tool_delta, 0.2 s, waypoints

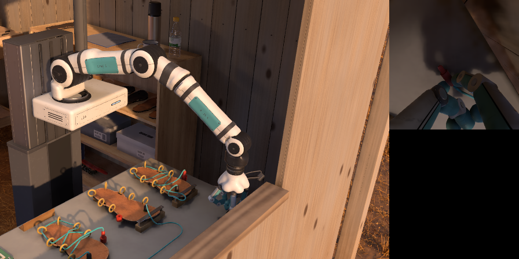R 186 941 1370, -1 100 1, -61 0 -79, 37, tips 0 25 107, 8 -3 147, 16 22 108, -16 21 108, -14 -4 149. Base. Camera 975, 3 43 90, 100 -7 0

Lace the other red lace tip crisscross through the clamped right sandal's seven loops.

R499506486500500500499t500500500i494501497m500499500r500500500l505500497 B500500500
